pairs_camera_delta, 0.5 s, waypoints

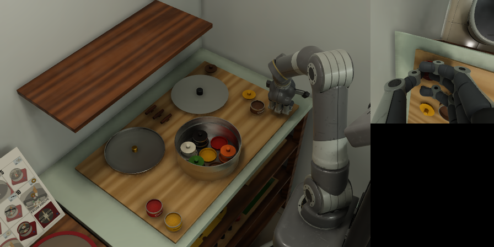R 399 -73 1812, 20 44 87, -46 83 -32, 9, tips 0 -30 180, 30 -17 152, 0 2 170, -30 -17 152. Base. Camera 1321, -4 -69 -73

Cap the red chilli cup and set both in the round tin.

position x=-67 y=+12 z=-78 rotation rx=+0.0 ry=+3.0 rz=+3.5 grip=-9 thumb thumb_x=+0 thumb_y=+12 thumb_z=-3 index index_x=+0 index_y=+0 index_z=+0 middle middle_x=+0 middle_y=-11 middle_z=-6 ring ring_x=+0 ring_y=+0 ring_z=+0 | base forward=+0 left=+0 turn_left=+0.0
